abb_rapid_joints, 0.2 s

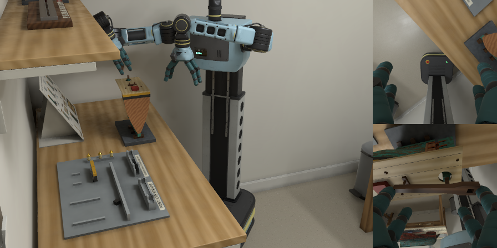R joints 73 64 -49 98 -67 115 10, 411 -284 310, -23 35 -91, -84 -54 0, 109, tips 18 -62 131, 19 64 131, -19 44 135, -19 -44 135. L joints 104 18 -85 83 -78 101 -23, 474 29 310, 0 0 -100, 0 -100 0, 112, tips 19 66 131, 19 -66 131, -19 -66 131, -19 66 131. Torso joints 762. Base. Camera 1890 705 822, -83 -39 -41, -42 91 -1
T_ROB_R: MoveAbsJ [73.1,64.0,-48.6,98.0,-66.8,115.2,9.8], vmax, fine, tool0;
T_ROB_R: g_MoveTo 109.3;
T_ROB_R: Set_thumb [18.3,-61.8,131.0];
T_ROB_R: Set_index [18.6,63.7,130.6];
T_ROB_R: Set_middle [-18.6,43.8,135.2];
T_ROB_R: Set_ring [-18.6,-43.6,135.2];
T_ROB_L: MoveAbsJ [104.1,17.9,-84.6,83.4,-77.7,101.1,-22.7], vmax, fine, tool0;
T_ROB_L: g_MoveTo 111.7;
T_ROB_L: Set_thumb [18.6,66.1,131.0];
T_ROB_L: Set_index [18.6,-66.1,131.0];
T_ROB_L: Set_middle [-18.6,-66.1,131.0];
T_ROB_L: Set_ring [-18.6,66.1,131.0];
Set_torso [761.6];
Set_base [0.0,0.0,0.0];

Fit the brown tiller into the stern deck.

T_ROB_R: MoveAbsJ [76.2,60.7,-53.5,99.7,-65.5,115.0,6.1], vmax, fine, tool0;
T_ROB_R: g_MoveTo 94.6;
T_ROB_R: Set_thumb [18.3,-49.4,134.0];
T_ROB_R: Set_index [18.6,43.7,134.6];
T_ROB_R: Set_middle [-18.6,44.3,134.9];
T_ROB_R: Set_ring [-18.6,-43.3,135.2];
T_ROB_L: MoveAbsJ [104.2,17.8,-84.5,83.3,-77.6,101.2,-22.6], vmax, fine, tool0;
Set_base [-0.2,-0.1,0.0];
